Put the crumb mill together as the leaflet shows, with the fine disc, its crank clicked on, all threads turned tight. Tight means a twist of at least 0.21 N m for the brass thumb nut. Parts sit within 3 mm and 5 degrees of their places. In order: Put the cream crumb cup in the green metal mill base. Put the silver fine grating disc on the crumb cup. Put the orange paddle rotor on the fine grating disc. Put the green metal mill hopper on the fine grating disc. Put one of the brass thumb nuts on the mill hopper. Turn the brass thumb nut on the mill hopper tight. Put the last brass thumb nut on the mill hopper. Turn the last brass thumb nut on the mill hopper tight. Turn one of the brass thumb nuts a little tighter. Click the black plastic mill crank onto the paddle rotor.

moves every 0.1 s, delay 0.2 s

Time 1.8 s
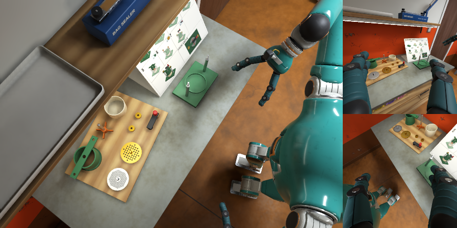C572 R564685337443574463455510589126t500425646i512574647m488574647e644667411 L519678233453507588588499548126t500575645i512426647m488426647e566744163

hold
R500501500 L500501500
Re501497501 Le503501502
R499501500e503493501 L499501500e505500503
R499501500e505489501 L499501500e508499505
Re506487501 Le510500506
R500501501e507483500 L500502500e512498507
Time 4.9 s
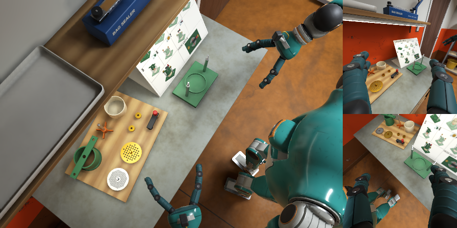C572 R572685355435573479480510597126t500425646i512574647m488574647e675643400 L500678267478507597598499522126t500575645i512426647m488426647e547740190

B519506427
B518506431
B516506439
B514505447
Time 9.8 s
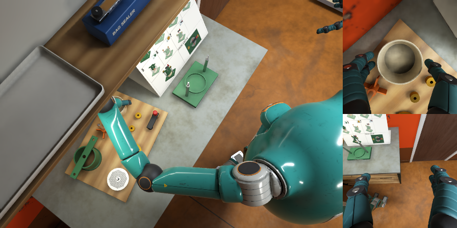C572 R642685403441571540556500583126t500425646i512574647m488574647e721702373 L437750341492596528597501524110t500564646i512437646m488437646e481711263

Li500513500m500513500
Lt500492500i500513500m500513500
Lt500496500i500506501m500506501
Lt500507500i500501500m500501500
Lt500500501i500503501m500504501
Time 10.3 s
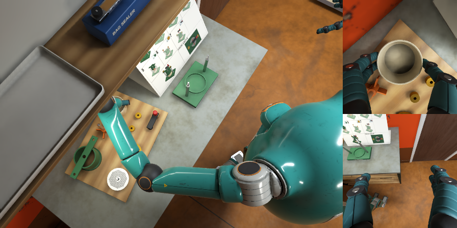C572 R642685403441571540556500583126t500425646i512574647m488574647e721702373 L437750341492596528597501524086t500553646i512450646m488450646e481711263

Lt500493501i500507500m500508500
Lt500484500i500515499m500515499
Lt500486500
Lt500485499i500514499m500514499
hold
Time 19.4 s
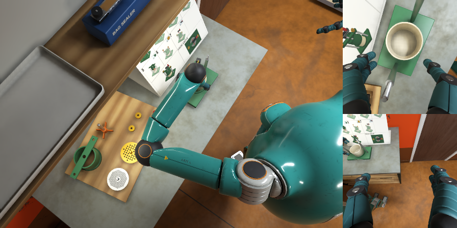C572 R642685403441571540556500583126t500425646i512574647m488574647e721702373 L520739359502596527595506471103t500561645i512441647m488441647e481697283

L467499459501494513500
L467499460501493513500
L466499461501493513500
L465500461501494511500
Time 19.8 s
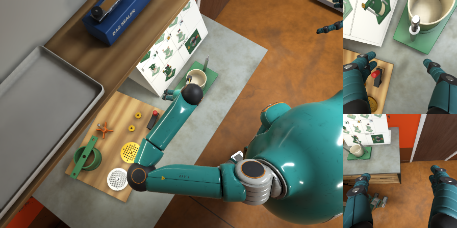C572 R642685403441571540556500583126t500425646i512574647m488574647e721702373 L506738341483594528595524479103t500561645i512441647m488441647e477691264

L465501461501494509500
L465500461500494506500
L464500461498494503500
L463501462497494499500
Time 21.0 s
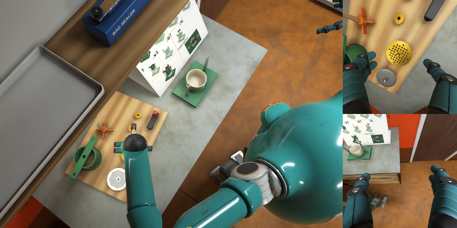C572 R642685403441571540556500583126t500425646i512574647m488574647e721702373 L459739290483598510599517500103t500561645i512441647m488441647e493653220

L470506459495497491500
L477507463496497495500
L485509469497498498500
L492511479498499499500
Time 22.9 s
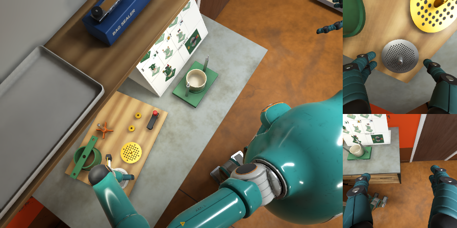C572 R642685403441571540556500583126t500425646i512574647m488574647e721702373 L444754264500600501600500507103t500561645i512441647m488441647e491658220

L501503500
Lt500500501
Lm500499500
Lt500495501i500504500m500504500
Lt500488500i500512500m500512500
hold
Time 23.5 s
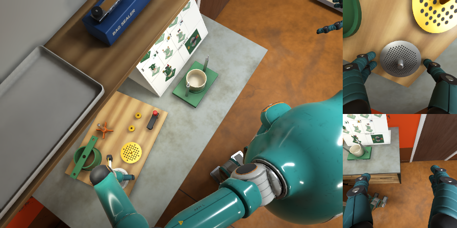C572 R642685403441571540556500583126t500425646i512574647m488574647e721702373 L444757264500600501600500507104t500561645i512440647m488440647e491659220

Lt500489500i500512500m500513500
Lt500492500i500505500m500506500
L500504499t500492500i500505500m500506500
Lt500501501i500502501m500503501
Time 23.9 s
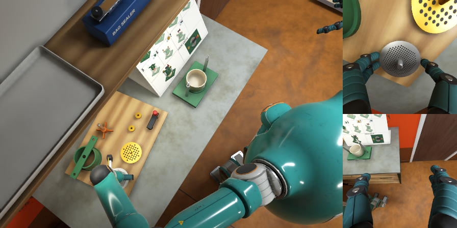C572 R642685403441571540556500583126t500425646i512574647m488574647e721702373 L444757264500600501600500507087t500554645i512450646m488450646e491659220

Lt500500501i500504500m500504500
hold
Lt500495500i500506500m500506500
hold
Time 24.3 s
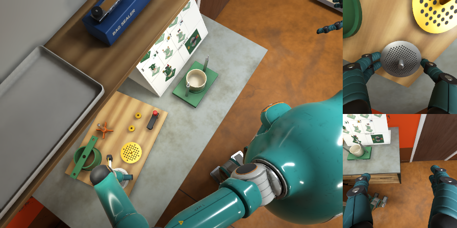C572 R642685403441571540556500583126t500425646i512574647m488574647e721702373 L444757264499600501600501507085t500554645i512452646m488452646e491659220

hold
L501500499
L501497499
L501493500
L500490500
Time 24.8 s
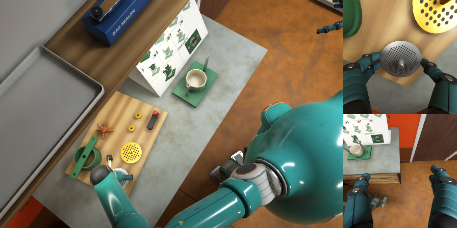C572 R642685403441571540556500583126t500425646i512574647m488574647e721702373 L444757264499600501600501507084t500554645i512453646m488452646e491659220

L500489500
L500491500
Lt500495500i500505500m500506500
Li500505500m500505500
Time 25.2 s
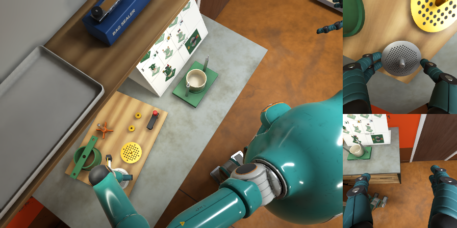C572 R642684403441571540556500583126t500425646i512574647m488574647e721702373 L444754264499600501600501507080t500552645i512455647m488455646e492657220

Lt500496500i500501500m500501500
Lt500496500i500499500m500498500
Lt500499500i500499500m500499500
Lt500498500i500498500m500499500
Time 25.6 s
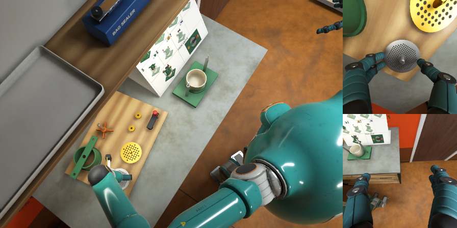C572 R642684403441571540556500583126t500425646i512574647m488574647e721702373 L444752264499600501600501507069t500546645i512460647m488459646e492656220

Lt500498500i500499500
L502500500
L504500500t500504500i500494500m500494500
Lt500513500i500486500m500486500
Lt500517500i500483500m500483500
Lm500487500
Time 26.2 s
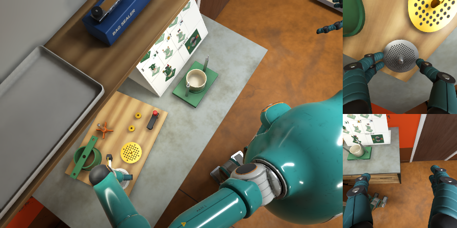C572 R642685403441571540556500583126t500425646i512574647m488574647e721702373 L445752264499600501600501507073t500546645i512455647m488456646e492656220

hold
hold
hold
Li500499500
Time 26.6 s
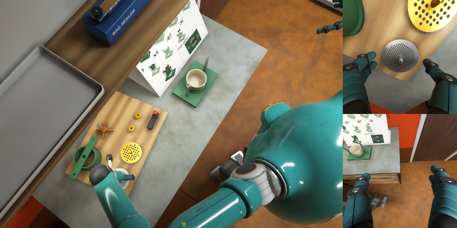C572 R642685403441571540556500583126t500425646i512574647m488574647e721702373 L445752264499600501600501507103t500561645i512441647m488441647e492656220

hold
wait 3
L500506499
L500512499
L500513499
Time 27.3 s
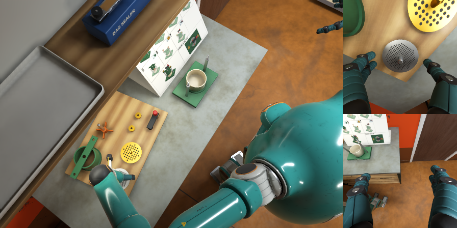C572 R642685403441571540556500583126t500425646i512574647m488574647e721702373 L445753264499600501600501507104t500561645i512440647m488440647e492656220

L500511500
L500506500
L500503500
hold
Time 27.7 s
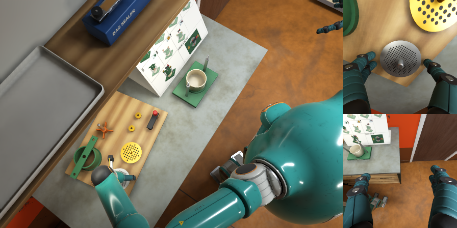C572 R642684403441571540556500583126t500425646i512574647m488574647e721702373 L445757264499600501600500507104t500561645i512440647m488440647e491658220

hold
Lt500490500i500508500m500508500
Lt500487500i500512500m500512500
Li500512500m500513500
Lt500490501i500512500m500513500
Lt500495501i500505500m500506500
Lt500504500i500501500m500501500
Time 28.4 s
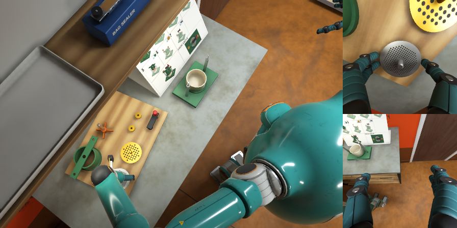C572 R642685403441571540556500583126t500425646i512574647m488574647e721702373 L445757264500600501600500507088t500554645i512449646m488449646e491659220

Lt500500501i500502501m500503501
Lt500498501
Lt500493500i500505500m500506500
Lt500493500m500506500
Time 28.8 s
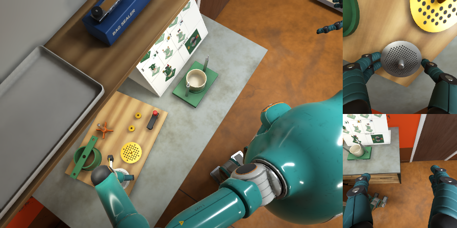C572 R642685403441571540556500583126t500425646i512574647m488574647e721702373 L445757264499600501600501507086t500556645i512452647m488452646e491658220

Lt500494500
Li500505500
hold
L501503499i500504500
L501502499t500495500
L501501499
hold
Lt500496501
Lm500505500
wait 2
L500500500
L500499500
L500498500
L500497500
L500496500
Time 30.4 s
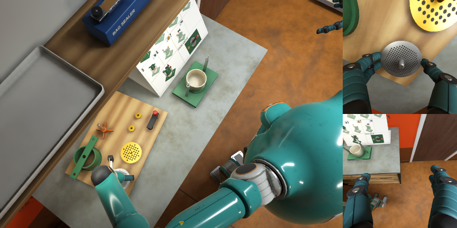C572 R642685403441571540556500583126t500425646i512574647m488574647e721702373 L445757263499600501600500507084t500555646i512453646m488453646e491658220

L500496500
hold
hold
L500499500
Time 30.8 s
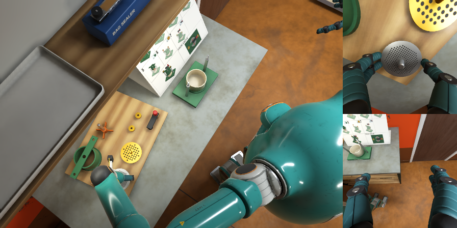C572 R642684403441571540556500583126t500425646i512574647m488574647e721702373 L445756263499600501600500507084t500555646i512454647m488453646e492657220

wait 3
L500498500
L500497500
L500495500
L500495500
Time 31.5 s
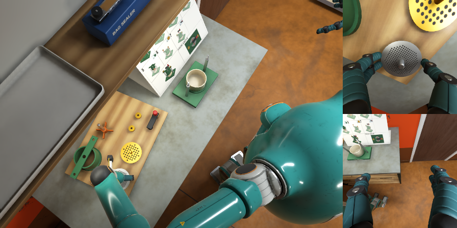C572 R642684403441571540556500583126t500425646i512574647m488574647e721702373 L445755263499600501600501507084t500555646i512454647m488453646e492657220

L500494500
L500495500
L500496501
hold
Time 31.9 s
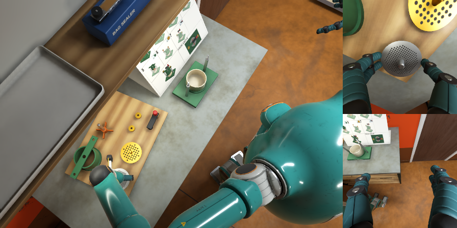C572 R642685403441571540556500583126t500425646i512574647m488574647e721702373 L445753263499600501600501507084t500555646i512454647m488453646e492656220

hold
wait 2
L502498502
L505495506
L509493511
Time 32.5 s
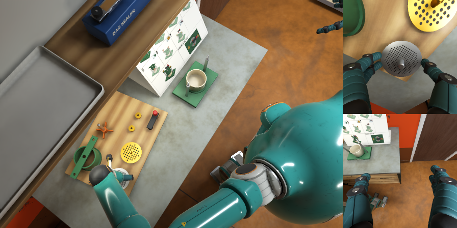C572 R642685403441571540556500583126t500425646i512574647m488574647e721702373 L445752264499600501600500507084t500555646i512454647m488453646e492656220

L512494515
L515493519
L518491523
L521488527
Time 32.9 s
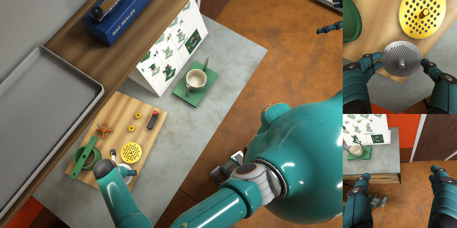C572 R642685403441571540556500583126t500425646i512574647m488574647e721702373 L449750269499600501600501507084t500555646i512454647m488453646e493655220

L523486530
L526484534
L528483536
L530482538
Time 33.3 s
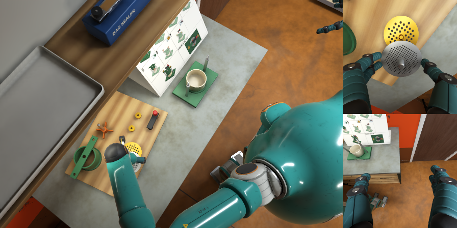C572 R642685403441571540556500583126t500425646i512574647m488574647e721702373 L458744281499600501600501507084t500555646i512454647m488453646e492656220

L531481540500499499500
L532481541
L532481541
L532481541e482528536
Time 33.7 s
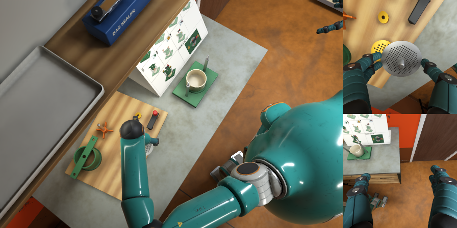C572 R642685403441571540556500583126t500425646i512574647m488574647e721702373 L471736298500600501600500508084t500555646i512454647m488453646e487663224

L531481541499499500500e484523543
L531482541e486522547
L532481542e490517551
L533487541e494514555
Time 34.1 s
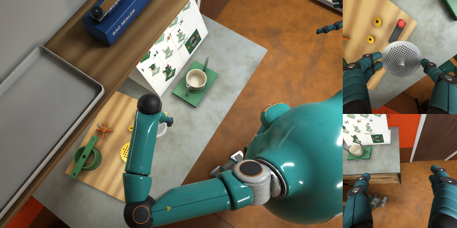C572 R642684403441571540556500583126t500425646i512574647m488574647e721702373 L485728316499600500600501509084t500555646i512454647m488453646e479675239

L531482542e499499553
L531486541500500499500e502490550
L530487539e505488547
L528489537e508487543
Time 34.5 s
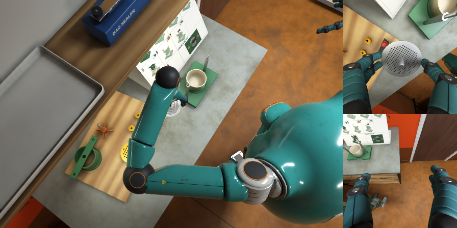C572 R642684403442571540556500583126t500425646i512574647m488574647e722702373 L498721334499600499600501508084t500555646i512454647m488453646e477680262

L527490536e510486541
L525493533e512491538
L524496531500499499500
L522497529e513496532
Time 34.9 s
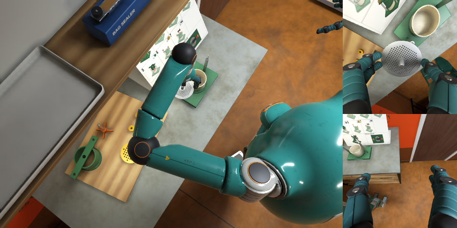C572 R642685403442571540556500583126t500425646i512574647m488574647e722702373 L510717350500600499600500509084t500555646i512454647m488453646e480674282

L521501527e513491528
L518502524e513492523
L516504522
L514510519
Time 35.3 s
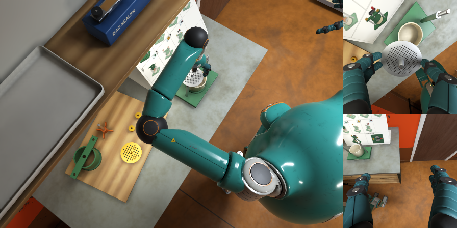C572 R642685403442571540556500583126t500425646i512574647m488574647e721702373 L520716362500600499600500510084t500555646i512454647m488453646e485672296

L512514516
L508517512
L505521508
L503523504
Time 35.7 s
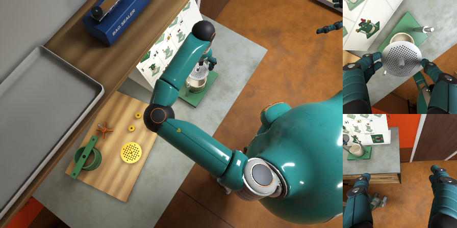C572 R642685403441571540556500583126t500425646i512574647m488574647e722702373 L525721370500600499600500510084t500555646i512454647m488453646e490672305

L501523501
L500522500
L500520500
L500517500
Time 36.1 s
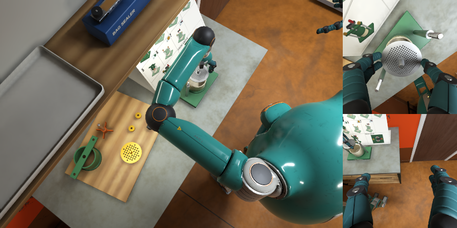C572 R642685403441571540556500583126t500425646i512574647m488574647e722702373 L526731372500600499600500510084t500555646i512454647m488453646e491678307

L500514500
L500512500
L500509500
L500504500
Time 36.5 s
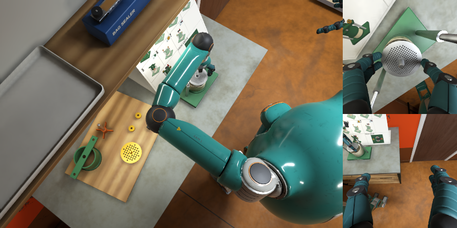C572 R642685403441571540556500583126t500425646i512574647m488574647e722702373 L526738372500600499600500509084t500555646i512454647m488453646e491682306

hold
hold
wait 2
L499500501499500500500
L498501502
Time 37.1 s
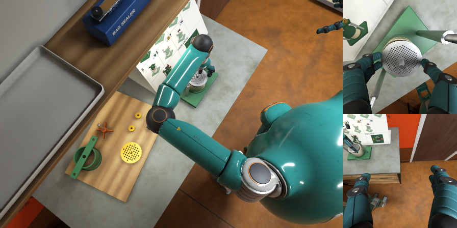C572 R642685403441571540556500583126t500425646i512574647m488574647e722702373 L526740372500600499600500509084t500555646i512454647m488453646e491683306

L498501501499500500500
L499502500
L500504500
L500505500
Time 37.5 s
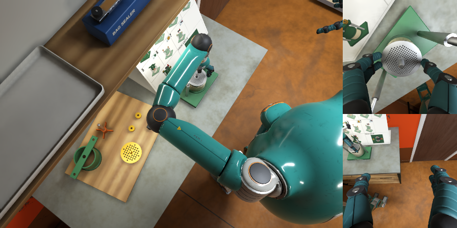C572 R642685403441571540556500583126t500425646i512574647m488574647e722702373 L526741372500600498600500510084t500555646i512454647m488453646e491683307

L500505500
L500505500
hold
L500501500
